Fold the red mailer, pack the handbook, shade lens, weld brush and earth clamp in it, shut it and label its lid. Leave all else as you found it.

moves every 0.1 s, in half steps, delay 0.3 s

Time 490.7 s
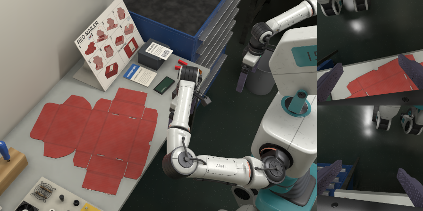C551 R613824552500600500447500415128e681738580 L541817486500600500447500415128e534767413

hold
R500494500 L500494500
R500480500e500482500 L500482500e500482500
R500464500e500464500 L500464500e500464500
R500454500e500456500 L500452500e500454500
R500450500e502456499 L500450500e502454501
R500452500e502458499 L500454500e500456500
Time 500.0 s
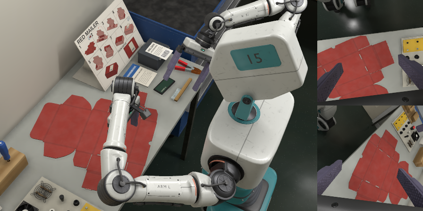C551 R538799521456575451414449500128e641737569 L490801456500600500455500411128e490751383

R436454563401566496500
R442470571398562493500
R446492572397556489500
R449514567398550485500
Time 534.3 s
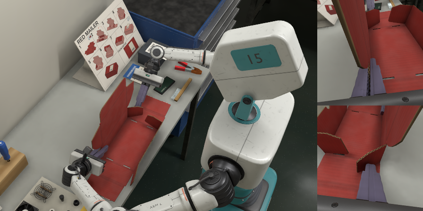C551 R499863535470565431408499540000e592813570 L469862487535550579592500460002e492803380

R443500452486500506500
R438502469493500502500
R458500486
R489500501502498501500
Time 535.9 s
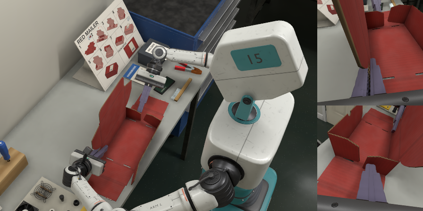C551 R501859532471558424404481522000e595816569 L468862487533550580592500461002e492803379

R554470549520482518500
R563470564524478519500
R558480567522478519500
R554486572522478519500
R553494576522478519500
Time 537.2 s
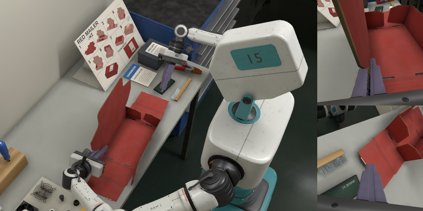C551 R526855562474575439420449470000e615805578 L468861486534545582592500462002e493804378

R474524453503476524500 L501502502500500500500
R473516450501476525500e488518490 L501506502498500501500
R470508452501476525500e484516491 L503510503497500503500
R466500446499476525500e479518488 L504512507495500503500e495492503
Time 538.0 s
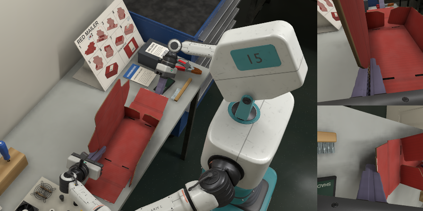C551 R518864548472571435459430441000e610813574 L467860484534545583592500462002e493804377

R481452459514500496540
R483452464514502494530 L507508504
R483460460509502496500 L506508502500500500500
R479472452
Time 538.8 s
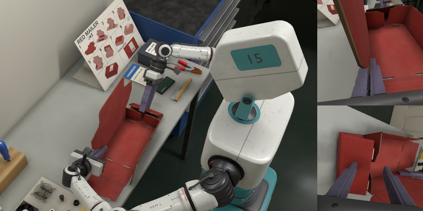C551 R506850526475577442470436429060e597811573 L468862486533550580592500461002e492802379

R496508493531500486500
R497510495533500487500
R497510497533500487497
R499510498534500485500
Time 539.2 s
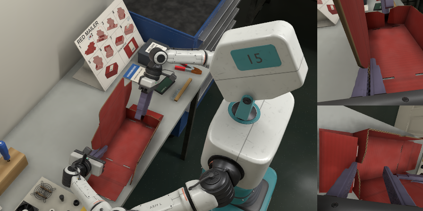C551 R503851519478584450468445423060e589811570 L468862486534550580592500461002e492802379

R498512499534500485500
R500514500533500487500
R499514502533500487500e450476471
R499514502531500488497
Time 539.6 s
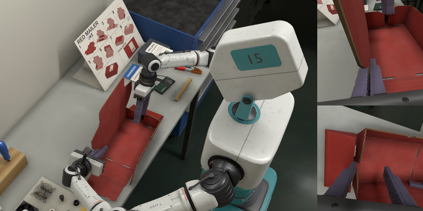C551 R502853518488595473463470412063e577806566 L468862486534550580592500461002e492802379

R501522504519500493500
R502532507507500498493
R503536511
R506534514500500500493
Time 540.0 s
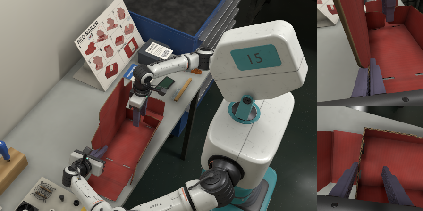C551 R502856518498600497461497408055e566802560 L468862486534550580592500461002e492802379

R507522519
R509512519500500500493
R506506514
R502502507498500499493
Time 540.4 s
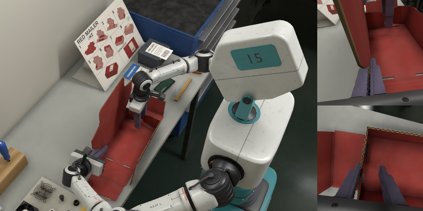C551 R503864520500600500461500408041e567804559 L468862486534550580592500461002e492802379

R501500504
R499500502500500500493
hold
R500500500500500500493
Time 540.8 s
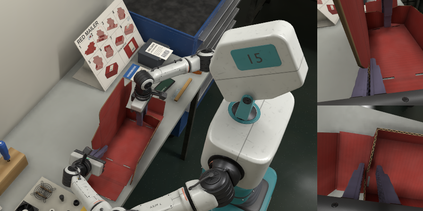C551 R504865523500600500461500408027e569805561 L468862486534550580592500461002e492802379

R500500500
R500500500500500500495
hold
R500500500500500500497
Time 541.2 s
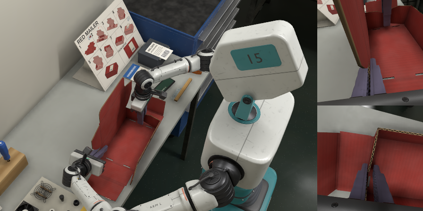C551 R505865523500600500461500408013e569805561 L468862486534550580592500461002e492802379

hold
R500502500
R500510500
R500520500500500500497
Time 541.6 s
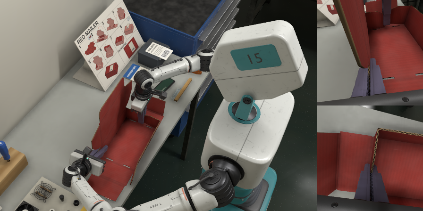C551 R505865523500600500461500408002e569805561 L468862486534550580592500461002e492802379

R500530500
R499538502
R501540504
hold
hold
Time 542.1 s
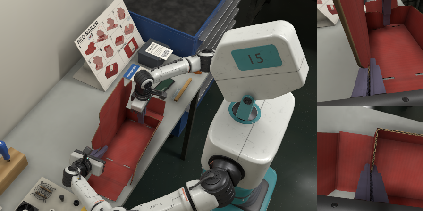C551 R504865523499600500461500408002e569805561 L468862486533550580592500461002e492802380

hold
R501514502
R501496502499500498529
R501492502
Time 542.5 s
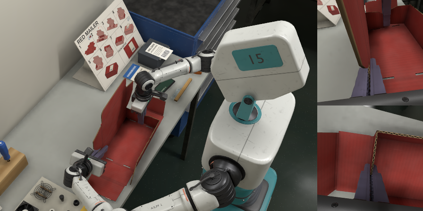C551 R504866523498600501461500408003e570806561 L469862486532550580592502462002e492802379

hold
hold
hold
hold
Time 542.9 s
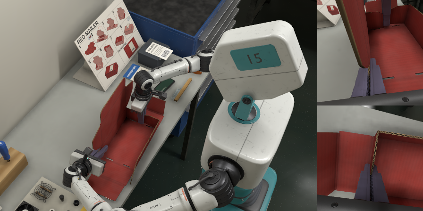C551 R505865523500600500461500408002e569805561 L468862487533550580592501461002e492803379

R500494500
R500458500
R499420502500500500468
R505412512498500501500e497458518
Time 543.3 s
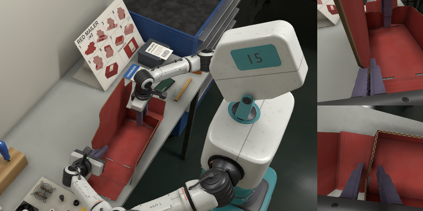C551 R505865523499600500461500408031e569805561 L468862487534550580592500461002e492802379

R512424524491502502500e519454535
R521450542480504505500e550464550
R529474552472506509500e581488557
R533486559468508511500
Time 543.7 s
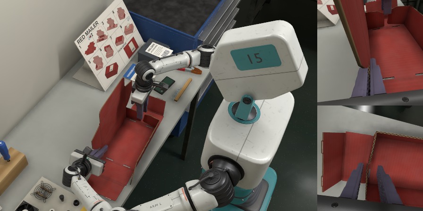C551 R505851524498600499461499408028e569799563 L468862487534550580592500461002e492802379

R532490561466506511500
R529492558468506511500
R527496552468508511500
R527506550468506511500
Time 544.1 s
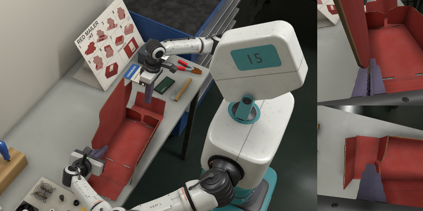C551 R511843535492598481458479412000e584795575 L468862487534550580592500461002e492802379

R529516552466506509500
R526524547466506509500
R519530535468506509500 L502506499
R505548510477504508500 L501496496507500496500
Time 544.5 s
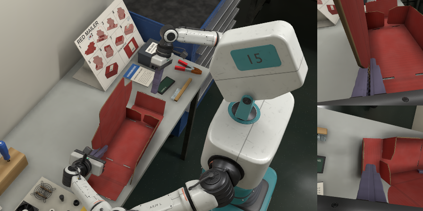C551 R517842547482589458457454422000e603797580 L468862487534550580592500461002e492802379

R493568488486502504500 L500482494514500494500
R486576475491500504500 L496472493519500493500
R486570475491500504500 L498472493519500493500
R492544485495500503500 L499482498
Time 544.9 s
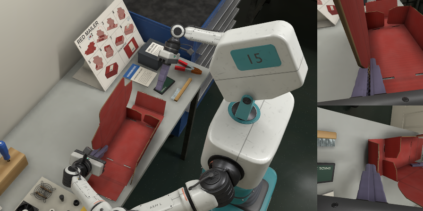C551 R521849554474575440458435437000e612802580 L469862486534548581592500461002e492803379

R497516495 L498492499504500499500
hold
L500500500
hold
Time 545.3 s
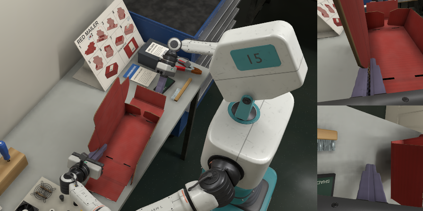C551 R519863549472570435460430441000e610809577 L468857485536538585592499461002e494805377

hold
R502500501 L502500501
L504500499
hold
hold
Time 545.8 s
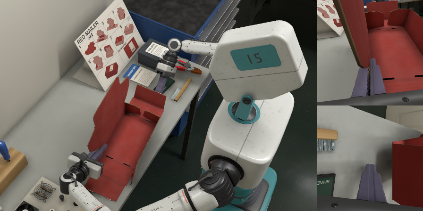C551 R519863549472571435460430441000e610809577 L468856485536537585592499461002e493805377

hold
R484504475501496504500
R470508452501490511500 L500502500
R464506444500486513500 L499508502500500500500
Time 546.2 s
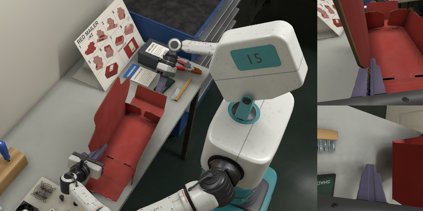C551 R519863549472571435460430441000e611809577 L469856485536537585592499461002e494805377

R465498450500488515500 L501514504495500503500
R474490467501492511500 L504528507485500508500
R490482485501498502535 L504536507478500510500
R491470481505500497500 L504526507486500506500
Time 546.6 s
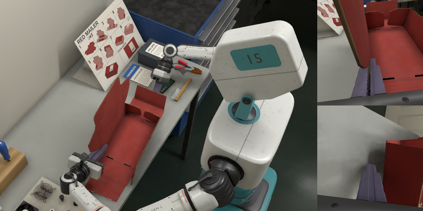C551 R513864540472569433470427438000e607812575 L468858485536538585592499461002e494806377

R490460478512500495540
R489454474514500494540
R488454471514500496540 L501510498494500505500
R483462464507500498522
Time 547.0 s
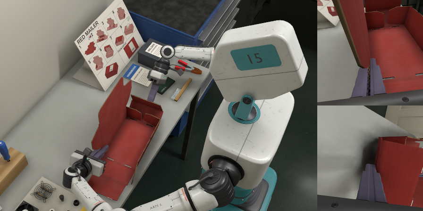C551 R510860535473571435472430435006e604812574 L469862487534548581592499461002e492804379

R480476455
R476492445
R478504448502500499500
R485510466514500494500
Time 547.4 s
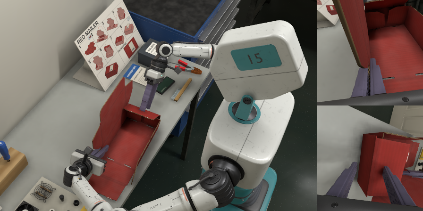C551 R507851528474577441470436429060e599808575 L469862487534550580592500461002e492803379

R492510483526500489500
R496508491531500486503
R496510493533500487500
R495510494533500487500
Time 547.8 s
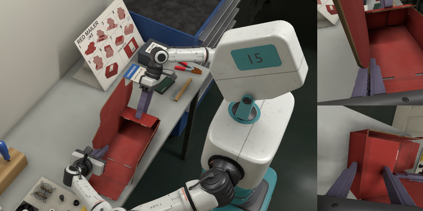C551 R503851519477582447468442425060e592809572 L469862487534550580592500461002e492803379

R497512495533500487500
R497512497533500487497
R500514500533500487500e446476472
R499514502533500487500e447476468 L499508498
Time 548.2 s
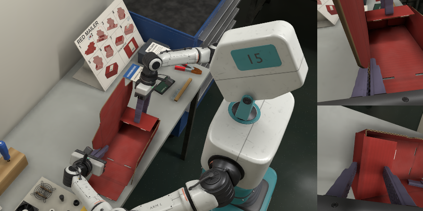C551 R503853518487594470463467413063e580804569 L469862487534550580592500461002e492803379

R499518502531500486493
R501526504519500491500
R501536504505500497493
R504542509
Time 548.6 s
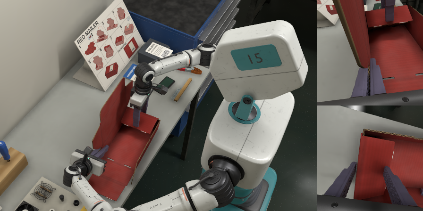C551 R503856518497600495461494408057e568799563 L469862487534550580592500461002e492803379

R505540510498500499493
R507526519
R508518521500500500493
R507508519
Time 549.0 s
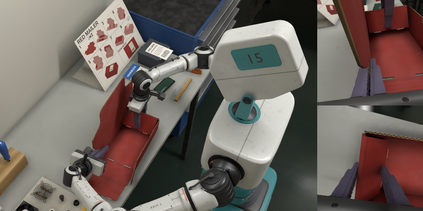C551 R503862520500600501461501408044e565800560 L469862486534550580592500461002e492803379

R505502512500500500493
hold
R502502507501500498493
hold
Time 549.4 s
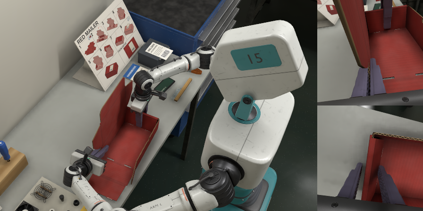C551 R504865523499600500461499408030e568802562 L469862487534550580592500461002e492803379

R504502507502500499493
hold
R502508507
R503518505
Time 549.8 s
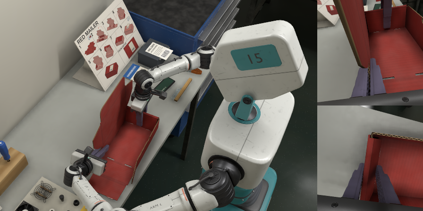C551 R504865523499600499461498408026e569802562 L470862487534550580592500461002e492803379

R503526505503502497493
R503536505
R503540505
R503542505
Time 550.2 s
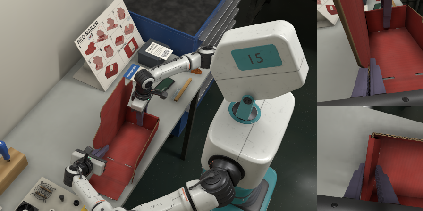C551 R504865523498600498462498408024e569802563 L470862487534550580592500461002e492803379

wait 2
R503518505
R503498505
R503494505
R503494505505500497500
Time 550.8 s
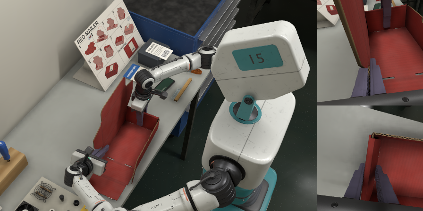C551 R504865523498600498461498408024e569802562 L470862487533550580592500461002e492803379

R501498504503500497492
R501500504502500499500
hold
hold
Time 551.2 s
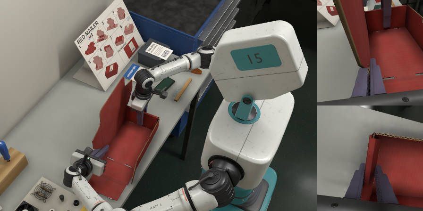C551 R504864523499600499461499408023e569802563 L469862487534549580592500461002e492803379

hold
hold
R501500502502500499493
hold
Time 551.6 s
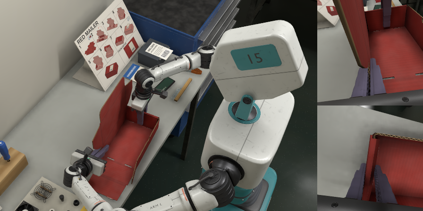C551 R505864523499600499461499408020e569802563 L470862487534549580592500461002e492803379

hold
hold
R499502502502500499492
hold
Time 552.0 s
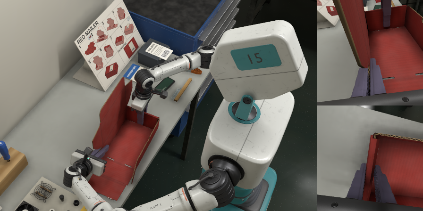C551 R505864523499600499461499408018e569802563 L469862487534549580592500461002e492803379

R500500500501500498491
R500498500501500498492
R499498498502500499494
R497498497502500499495
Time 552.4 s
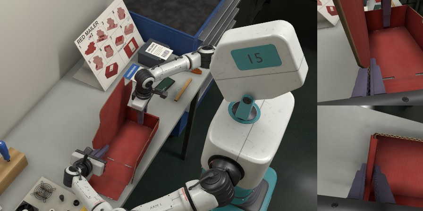C551 R505864523499600499462499408017e569802563 L469862487534549580592500461002e492803379

R497498497500500500495
R499498498500500500495
hold
R497498497
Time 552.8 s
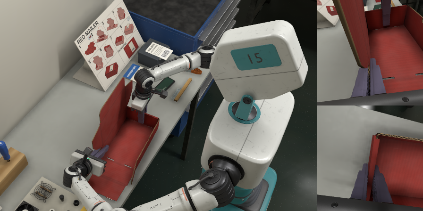C551 R505864524500600500461500408010e569802563 L469862487534549580592500461002e492803379

hold
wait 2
R497508497498500501504
R497518497
R499526498
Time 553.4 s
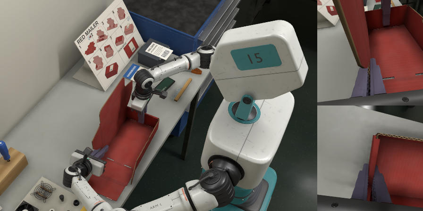C551 R505864524500600501461501408009e569801562 L469862487534549580592500461002e492803379

R499532498e502508499
R499534498
hold
hold
